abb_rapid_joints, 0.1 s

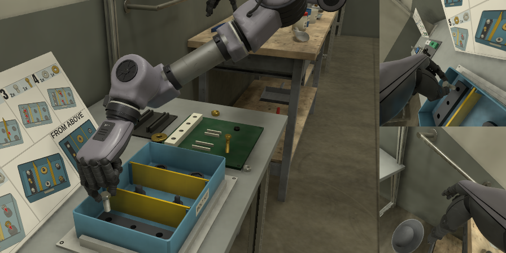R joints -13 0 127 0 -77 0, 391 -270 243, 0 0 -100, 100 0 0, 96, tips 15 -12 123, 26 105 124, 5 106 125, -16 106 122, -40 102 103. L joints -5 39 54 -2 -48 74, 284 732 85, -18 10 -98, -31 -95 -4, 4, tips 15 -33 124, 21 -59 126, 5 -44 63, -12 -43 56, -28 -40 51. Torso joints 726. Base. Camera -91 1225 513, 35 -83 -44, -92 -38 0
T_ROB_R: MoveAbsJ [-13.1,-0.4,127.3,-0.5,-77.1,-0.1], vmax, fine, tool0;
T_ROB_R: g_MoveTo 96.0;
T_ROB_R: Set_thumb [15.0,-12.0,123.1];
T_ROB_R: Set_index [25.9,105.4,124.4];
T_ROB_R: Set_middle [5.0,106.3,125.3];
T_ROB_R: Set_ring [-16.1,106.2,121.7];
T_ROB_R: Set_little [-39.7,102.0,103.2];
T_ROB_L: MoveAbsJ [-4.9,39.3,54.2,-2.2,-47.9,73.8], vmax, fine, tool0;
T_ROB_L: g_MoveTo 3.9;
T_ROB_L: Set_thumb [15.3,-32.7,123.8];
T_ROB_L: Set_index [21.5,-58.9,125.8];
T_ROB_L: Set_middle [5.0,-44.4,63.0];
T_ROB_L: Set_ring [-11.8,-42.8,56.1];
T_ROB_L: Set_little [-27.7,-40.1,51.1];
Set_torso [725.6];
Set_base [0.0,0.0,0.0];

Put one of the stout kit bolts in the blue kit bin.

T_ROB_R: MoveAbsJ [-13.1,-0.3,127.3,-0.4,-77.1,0.0], vmax, fine, tool0;
T_ROB_L: MoveAbsJ [-3.2,38.1,51.2,-4.3,-46.4,74.1], vmax, fine, tool0;
T_ROB_L: g_MoveTo 0.0;
T_ROB_L: Set_thumb [19.6,-53.6,116.4];
T_ROB_L: Set_index [19.4,-37.3,116.4];
T_ROB_L: Set_middle [5.0,-43.9,63.7];
T_ROB_L: Set_ring [-11.7,-42.8,56.1];
T_ROB_L: Set_little [-27.5,-40.2,51.1];
Set_base [0.0,0.1,0.0];
